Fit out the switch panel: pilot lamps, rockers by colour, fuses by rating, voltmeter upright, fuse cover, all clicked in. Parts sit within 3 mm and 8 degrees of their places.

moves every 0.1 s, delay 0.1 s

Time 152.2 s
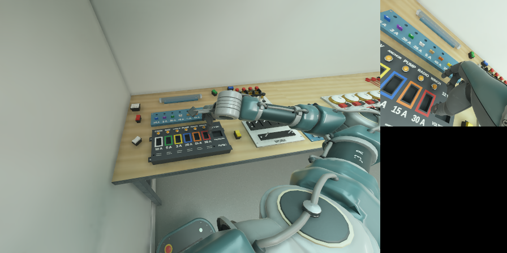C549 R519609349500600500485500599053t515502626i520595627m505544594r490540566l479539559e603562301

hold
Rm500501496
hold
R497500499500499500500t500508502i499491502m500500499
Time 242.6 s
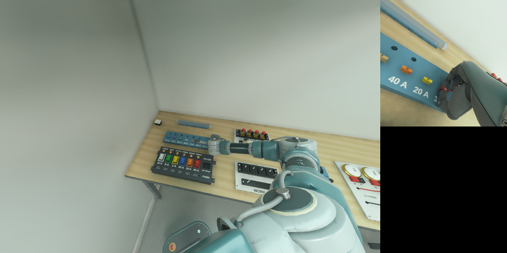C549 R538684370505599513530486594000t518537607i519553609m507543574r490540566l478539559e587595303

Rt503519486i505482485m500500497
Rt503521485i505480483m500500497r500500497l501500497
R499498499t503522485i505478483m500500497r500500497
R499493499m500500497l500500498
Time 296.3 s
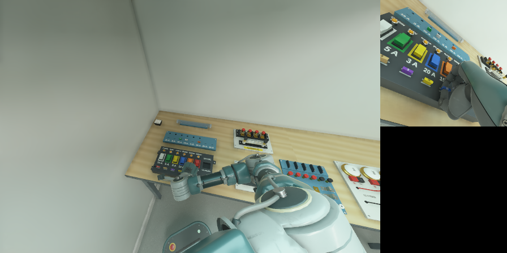C548 R497680321506599513530486594000t516539604i519551607m507545563r490543556l478542551e566617300

R499509501t505522486i505479484
R501508501
R503508501
R502508501
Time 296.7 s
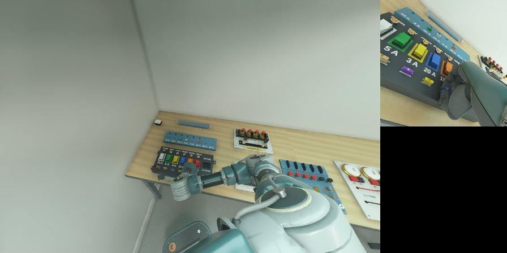C548 R497681321506599513530486594000t516539604i519551607m507545563r490543556l478542551e566617300

R501507501
R500503500
R501499500
R501498500
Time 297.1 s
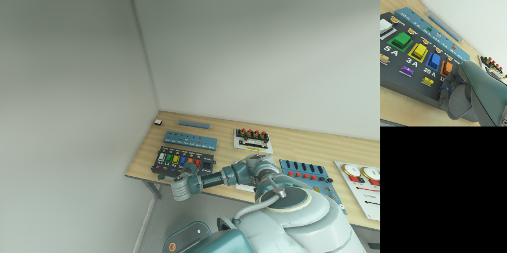C549 R497680321506599513530486594000t516539605i519551607m507545563r490543556l478542551e566617299

hold
R501499499500500500500
hold
Rt504518489i504484488
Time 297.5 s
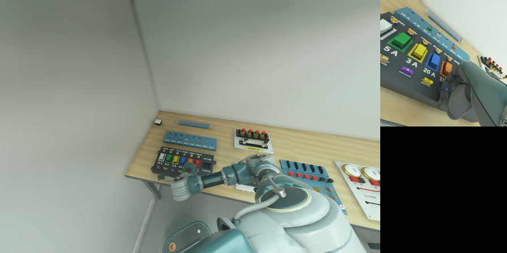C549 R498680320506599512530486594000t517539605i519551607m507545563r490543556l478542551e566617299

Rt501506497i501494497
Rt500499500i500500501
Rt500499500i500501500
Rt500498500i500501500
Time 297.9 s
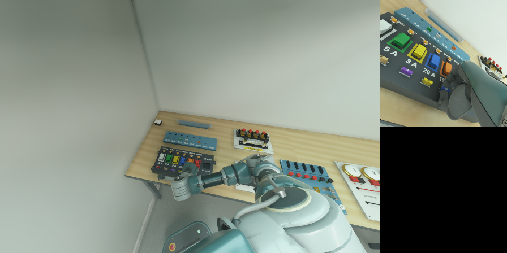C549 R498680320506599512530486594000t517537606i519552608m507545563r490543556l478542551e566617299

Rt500498499i500502499
Rt500495500i499507499m500499502r500499501l500499501
Rt501493502i499510499m500499505r500499502
R499500499t501496501i499507500m500498507r500498506l501498505
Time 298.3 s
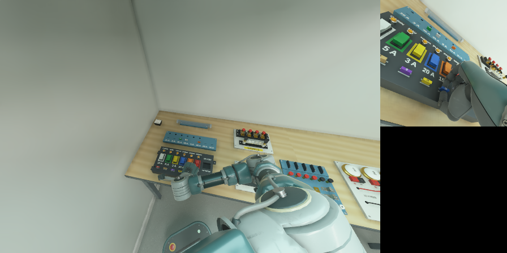C549 R498680320506599512530486594004t517532606i518559607m507544565r490542557l478541551e566617299

Rm500499507r500499505l500499504
R499499499i500500501m500500506l501499506e500497503
R499491499t501499501i500499500r500498503e501495505
R499484499i500499500r500498503l501499504
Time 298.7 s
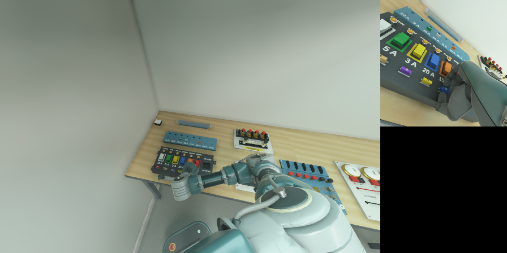C549 R498679320506599512530486594007t518531606i518562608m507543573r490540562l479539557e566616300

R500487499t500502500m500500501r500499503l500500502
R500494499l500500501
hold
Rr500501501
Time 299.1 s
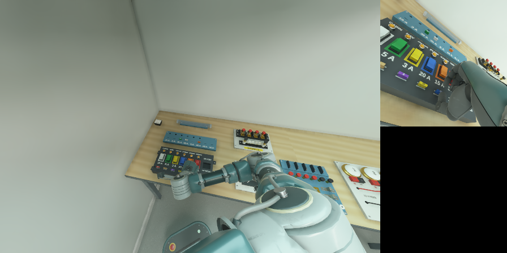C549 R498675320506599512530486594005t518533606i518561608m507543574r490540565l479539559e567615300

Rt500502500i500497500
Rt500504500i501495500
Rt500504500
Ri501495500
Rt500502500i500495500
Ri500495500
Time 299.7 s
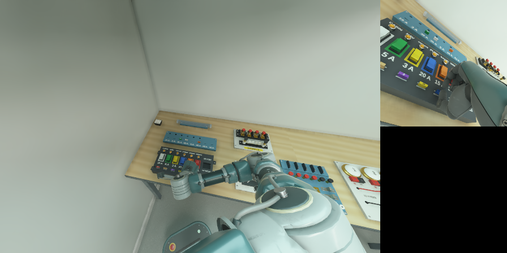C549 R498675320506599512530486594000t518537606i519556608m507543574r490540566l479539559e567616300

Rt500502500
Rt500503500
Rt500504500
R499500498500499501500t500504500
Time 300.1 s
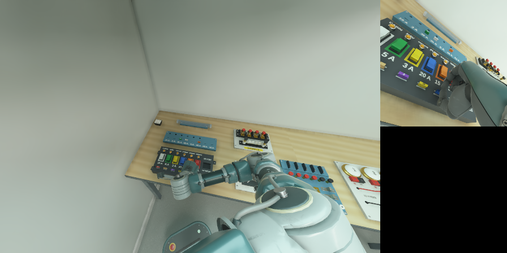C549 R498675320506599512530486594000t518539607i519552608m507543574r490540566l479539559e567616300

R499501498t500501499i501497499
R500505498500499501500t500502498i501496498m500500498r500500498l500500498
R500509498m500500497r500500497
R500511499m500500497l500500497
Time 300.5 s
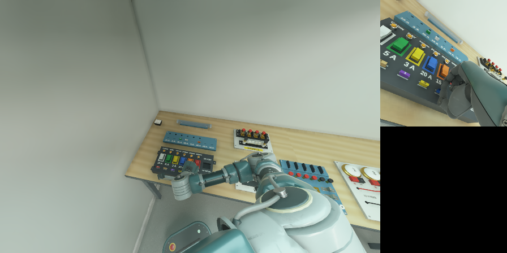C549 R497677320504599513529487595000t517540605i520551608m507543572r490540564l479539558e567616300

R500513499t501506498i501494497m500500497r500501498
R500513498t502509496i502490495m500500497r500500497l501501498
Rt502511496i502489495m500500497l501501498
R501510498m500500497r499500497l501501498
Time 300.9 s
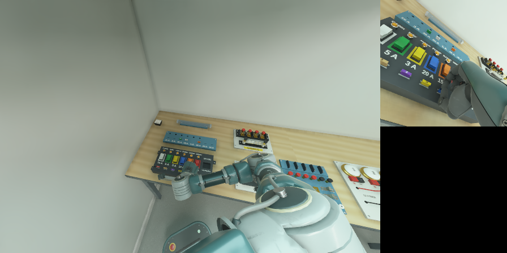C549 R497678321504599513529486595000t517541604i519551606m507544568r491540561l479540555e567616300

Rm500500497r499500497l500500498
R501509498t502510496i502490495r500500498l500500498
R501503498t502506498i501495497m500500501r500500501l501500500
R501497500t501497501i499505500m499501504r500499503l501499503
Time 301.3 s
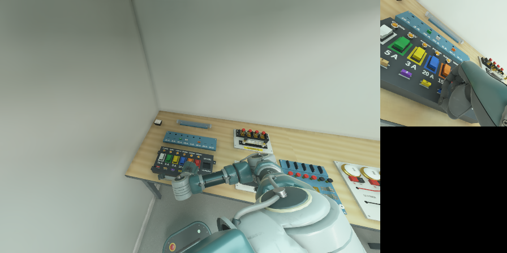C549 R497678321504599513529486595000t517541604i519551606m507544566r490540559l479540553e567616300

R499491507t501491504i498511502m499500504r500500506l500499506
R496487516t500490504i498511502l500499505e498492511
R492490530t500493501i499508501m500500502r500501503e495490514
R490495543m500500502r500500502e492490515
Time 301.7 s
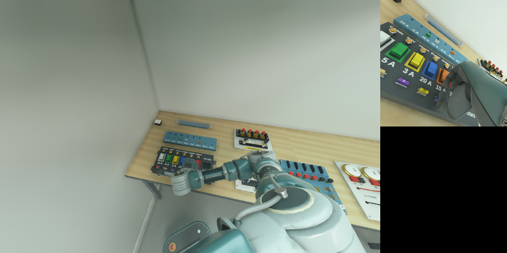C549 R496674327505599512529487595006t517532607i518562608m506544570r490540565l479539559e566613303

R488498551t500499499m500500502e489490515
R487499553m500500502e486491515
R487499554500500500500m500500502e484492515
R487499554m500500502e482493515
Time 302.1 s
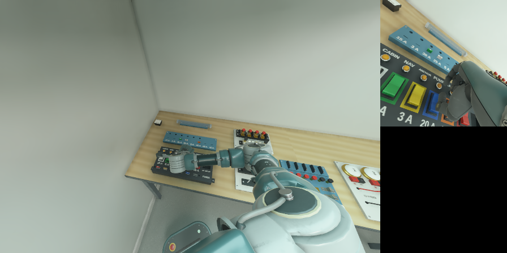C549 R491674350505599511530488595007t517531606i518563608m506544572r490540566l479539559e561610309

R487498554m500500502e479493514
R487499554501501500500e477493513
R488503549e475495512
R490508542
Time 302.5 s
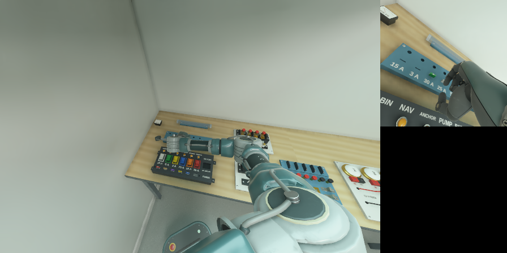C549 R486674370505599511531488594007t517531606i518564608m506543574r490540566l479539559e554608314

R493512528
R496515514
R499511504
hold
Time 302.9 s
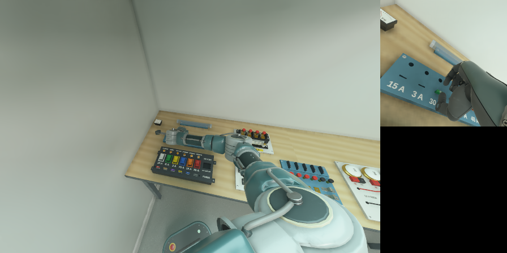C549 R484680380505599511531488594007t517531606i518564608m506543574r490540566l479539559e545608315

hold
R499499498500500500500
hold
hold
R500502499
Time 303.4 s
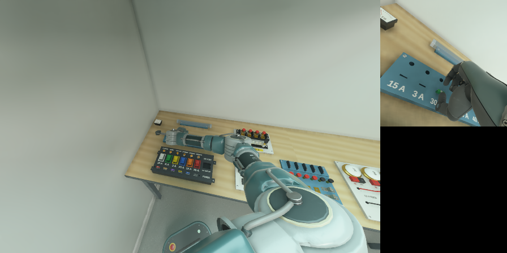C549 R484680380505599511531488594007t517531606i518564608m506543574r490540566l479539559e544608315

R500504499500499501500
R500506498
R501506498
R500507498
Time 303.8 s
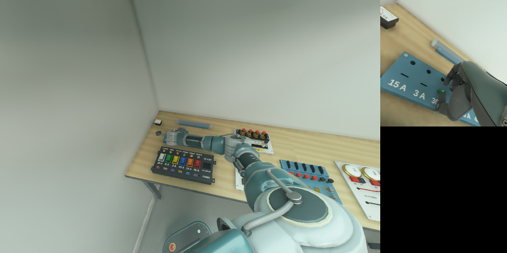C549 R484682380503599511530489595007t517531606i518564608m506543574r490540566l479539559e544609315

R500507499
R499504499
hold
hold
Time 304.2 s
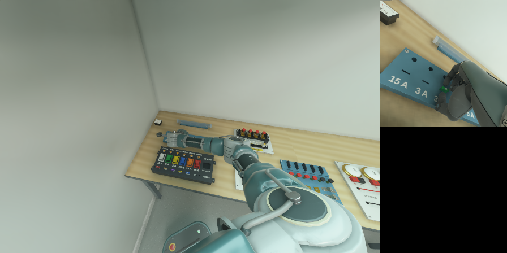C549 R484684380504599511530488595007t517531606i518564608m506543574r490540566l479539559e544610314

R500500499t500502500i500497500
Rt500505500i500495500
hold
Ri500495500
Ri500495500
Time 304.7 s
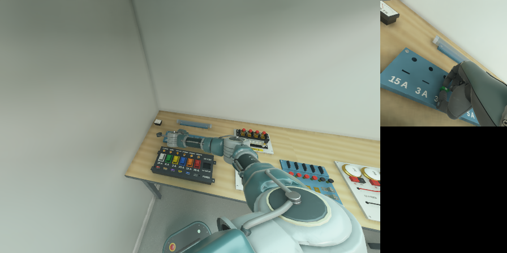C549 R484684380504599511530488595001t517535606i518559608m506543574r490540566l479539559e544610314

Ri500495500
Rt500501500i500495500
Rt500502500i500495499
Rt500503500
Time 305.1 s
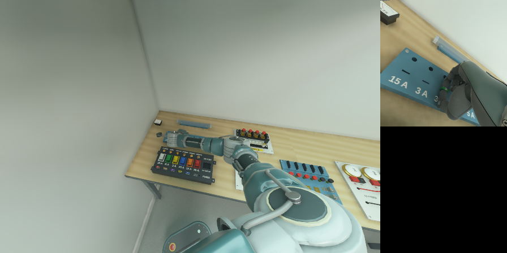C549 R484684380504599511530488595000t517537606i519554608m506543574r490540566l479539559e544610314

Rt501503498i501496497
Rt502512493i503488492m500500497r500501498l500500498
Rt503519486i504481485r500500497
R499498498t503521485i505480483m500500497l501500497
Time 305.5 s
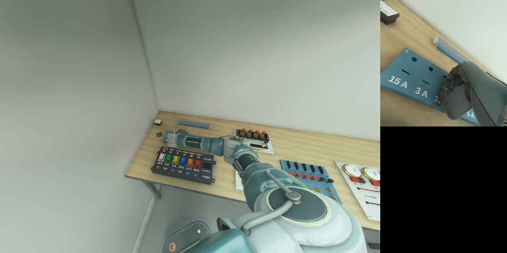C549 R484684380504599511530488595000t518538606i519553608m506543573r490540565l479539558e544610314

R499493498t503522484i505478483m500500497r500500497
R500486498m500500497r500500497l501501497
R501479495m500500497r500500497
R504475491i505478482m500500497r500500497l500500498e513491505
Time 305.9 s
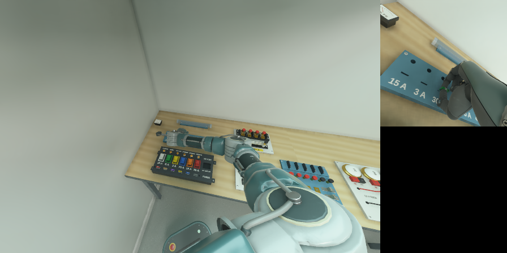C549 R484681380503599511530488595000t518538606i519553609m506544569r491540561l479540555e545609314

R507477480m500500497r500500497l500500498e520492502
R512483468e525496497
R516492456500500499500m500500497r499501498l500501498e528501491
R518497451e528503488
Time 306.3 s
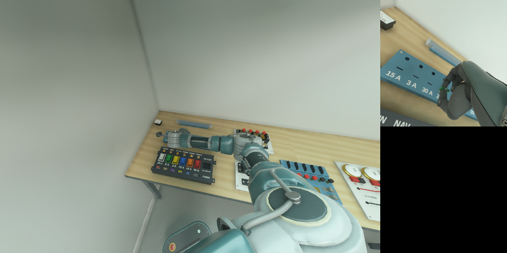C549 R488672370504599511530488595000t518538606i519552609m506544566r491540558l479540553e553606315

R519500448e526504486
R519500448m500501499r500501499l500501499e525503486
R519500449500501499500e523503486
R519501449e521503485
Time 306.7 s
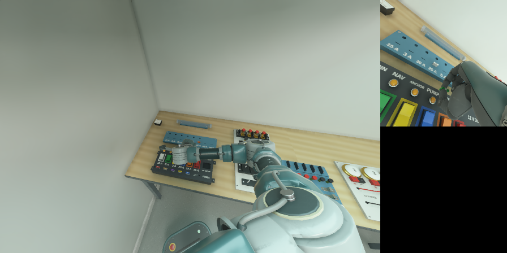C549 R496672350504599512530487595000t518538606i519552609m506544563r490541557l478541551e565608310

R518501449r500502499e520503485
R518501449e518503485
R517502452e516504485
R515504458500501500500e513504486
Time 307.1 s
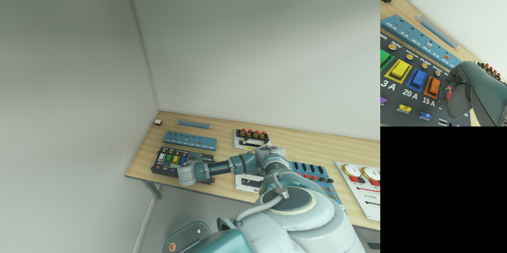C549 R504672329505599513530486594000t518538606i519552609m506545563r490543556l478541551e573609303

R511508470
R506511482
R502508491
hold
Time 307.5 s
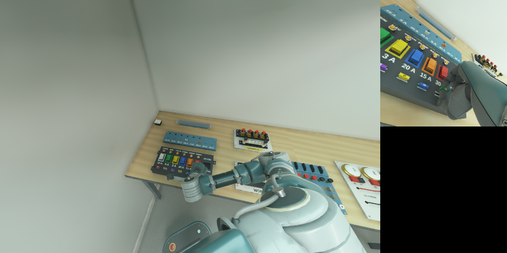C549 R508676318505599513531486594000t518538606i519552609m506545563r490543556l478541551e576611299

hold
hold
R500502500500499499500
R501504500
R500505500
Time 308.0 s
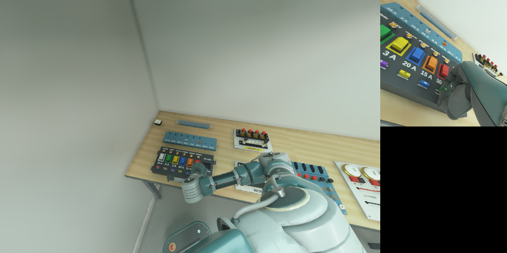C549 R508677318506599513530486594000t518538606i519552609m506545563r490543556l478541551e576612298

R500505499
R499505499
R500506500
R501507500
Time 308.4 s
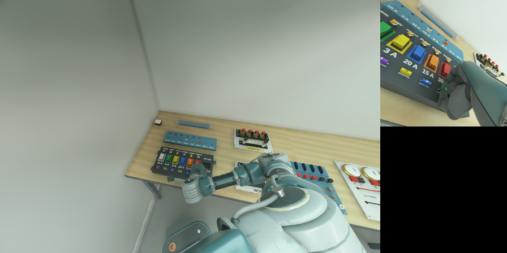C549 R508679319506599513530486594000t517538606i519552609m506545563r490543556l478541551e576612298

R502508500
R500508501
R498507501t504522485
R500507501
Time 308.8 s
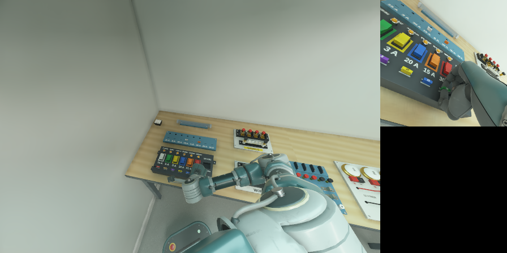C549 R508680319506599513530486594000t516539604i519551607m506545563r490543556l478541551e576613298

R502508501
R501509501
R499509502
R500508501
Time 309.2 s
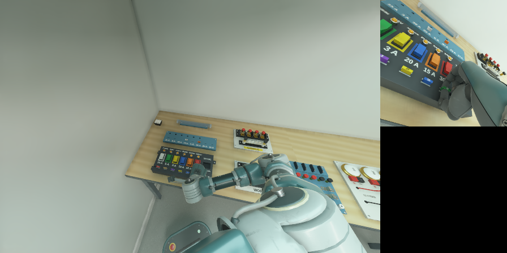C548 R508681319506599513530486594000t517539603i520551606m506545563r490543556l478541551e576613298

R502507501
R501508501
R500507501
R500503501
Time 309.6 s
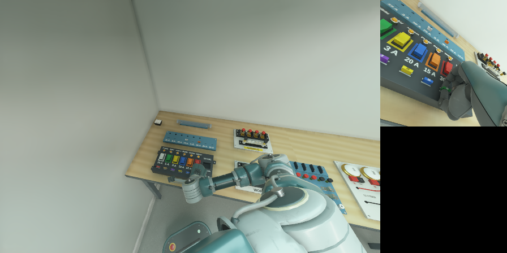C548 R508681319506599513530486594000t516539604i520551606m506545563r490543556l478541551e576613298

R500499500
R500498500
hold
hold
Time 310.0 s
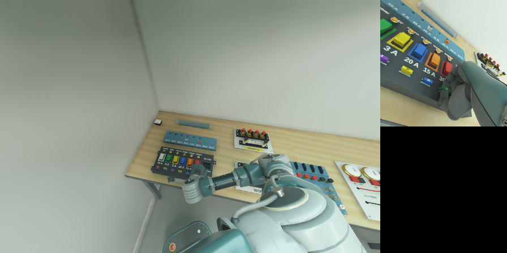C549 R508680318506599513530486594000t517539605i519551607m506545563r490543556l478541551e576613297

Rt503518489i503484488
Rt501506497i501494497
Rt500499500i500500501
Rt500499500i500501500
Rt500498500i500501500
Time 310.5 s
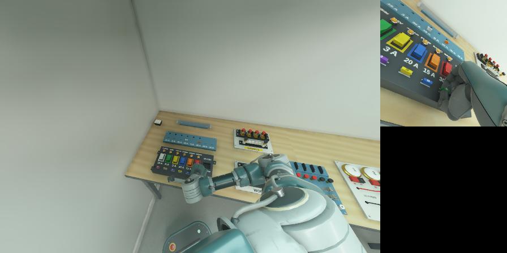C549 R508680319506599513530486594000t517537605i519551608m506545563r490543556l478541551e576613297

Rt500498500i500502499
Rt500495500i499507499m500500502r500499501l500499501
Rt501494501i499510500m500499506r500499502l501498503
Ri499507500m500498507r500498506l500498505
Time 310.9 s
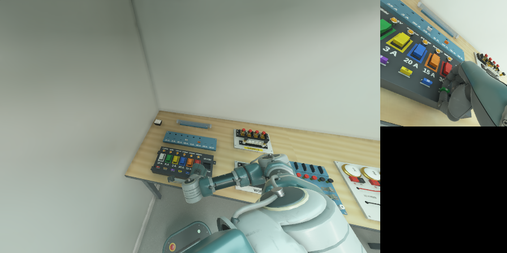C549 R508680319506599513530486594004t517532605i519558607m506544565r490542557l478540552e576613297

Ri499503501m500499507r500499504
R499498498t501497502m500500505
R499491498m500500502r500498503l501500502e502495505
R500483499t500499501i500499500m500500502r500498503
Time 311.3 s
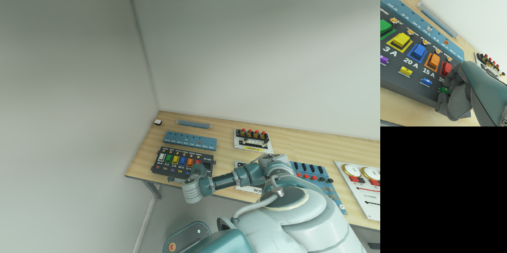C549 R508679318506599513530486594009t518529607i518562608m506543573r490541561l478539556e576612298

R500486500t500502500m500501502r500499503l501500502
Rt500504500r500500502l500500502
hold
Rr500501501l500500502
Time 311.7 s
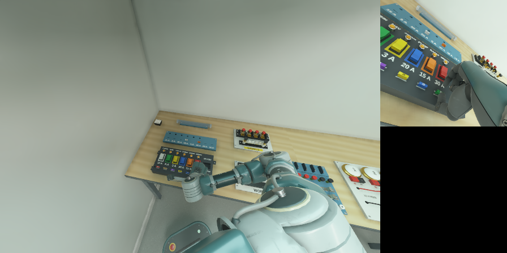C549 R508675318506599513530486594006t518532607i518561608m506544574r490539565l479539559e577611299

Rt500502500i501497500r500501501
Rt500504500i501495500
Ri501495500
Rt499503500i500495500
Rt499502500i500495500
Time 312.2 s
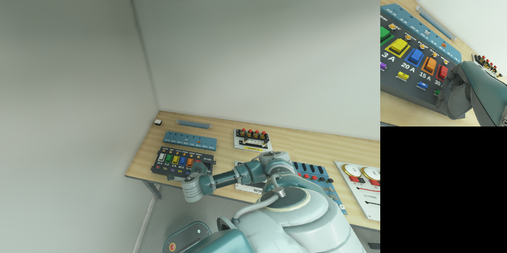C549 R508675318506599513530486594000t518535607i519557608m506544574r490540566l479539560e577611299

Rt500502499i500495499
Rt500503499
Rt500504500i500498500
Rt500504500i500499500
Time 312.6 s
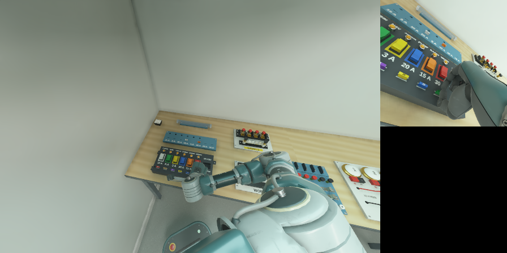C549 R508675318506599513530486594000t517538606i519552608m507544574r490540566l479539560e577611299

R499500498500499500500t500504500
R499501498500499501500t501502498i501497498m500500499l500500499
R500505498t501502498m500500497r500500498l500500497
R500509498r500500497
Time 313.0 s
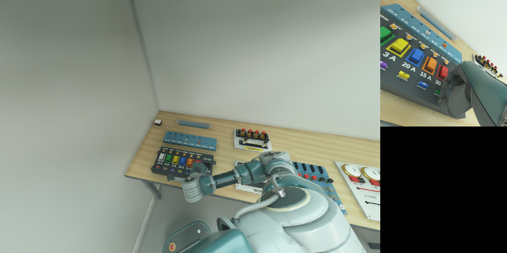C549 R508676318505599513529486595000t517540607i519552608m507544574r490540566l479539559e577611298

R499511499m500500497l501500497
R500513499t500504499i500495498m500500497r500501498l501501498
R500512499t501507497i501492496m500500497r500501498
Rt502511496i502489495m500500497r500500497l500500498
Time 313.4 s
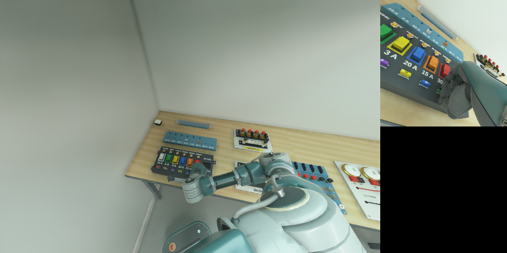C548 R508678319504599514529486594000t517541604i519551606m507544570r490541562l479540556e577612299

Rm500500497r499500497l500500498
Rm500500497l500500498
R501509499t502510497r500500498
R501504499t502505499i501494498m500500501r500500501l501500500
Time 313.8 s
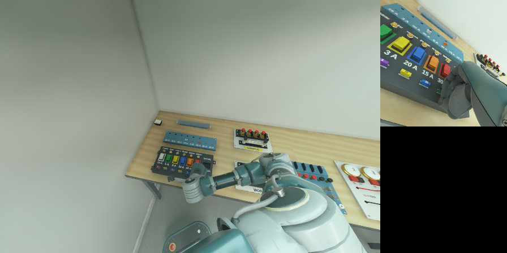C548 R508678319504599514530486594000t517541603i519551606m507544566r490541559l479540554e576612299

R501497499t501497502i499504501r500499503l501499502
R501489500t501490504i498511502m500500508r500500506l500499506
R499480501i499511501r500500505
R497470504499498500500t500493501i499508501l500500503e503487510
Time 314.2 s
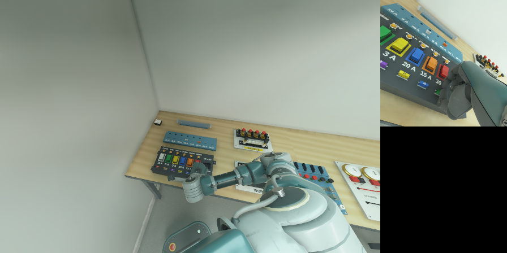C549 R508675318505599512529487595000t517536606i518558607m507544571r490540563l479539557e577611298

R495466509498497500500r500500502l500500501e504483513
R491470520497495500500e503482515
R486478529496492501500e501483515
R483489538494490501500e499483516
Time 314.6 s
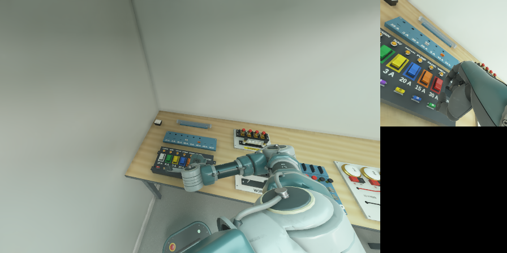C549 R505663325504600509524490597007t517531607i518563608m507544574r490540566l478539559e578606303

R482497540494490501500e496485515
R484502533495492501500
R489504521497494501500
R494503510
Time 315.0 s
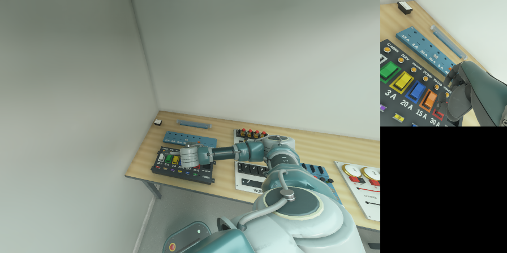C549 R498662340502600500511499599007t517531606i518563608m507544574r490540566l478539559e576600309

R498501502500499500500
R500500499500500500500
R500500498
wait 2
R499500498
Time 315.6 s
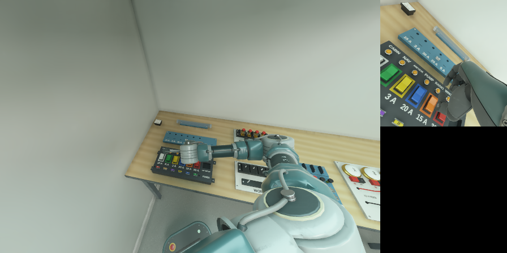C549 R498662341501600500510500600007t517531606i518563608m507544574r490540566l478539559e576600309

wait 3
Rt500499501i500501502m499499501
Rt501492509i499510511m499500512
Rt500477517i500524517m498510532
Rt499466516i503535514m499540547
Rt500465507i505528505m501560537
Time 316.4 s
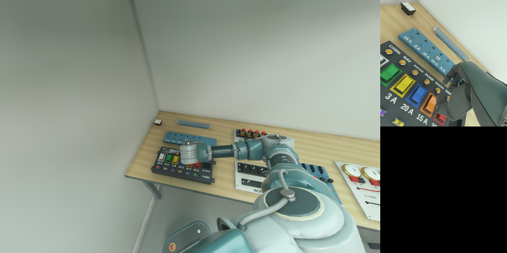C549 R498662341501600500510500600032t518517620i517581623m505547597r490540566l478539559e576600309

Rt498478500i506515500m502548519
Rt498490498i504507498m502529502
hold
hold
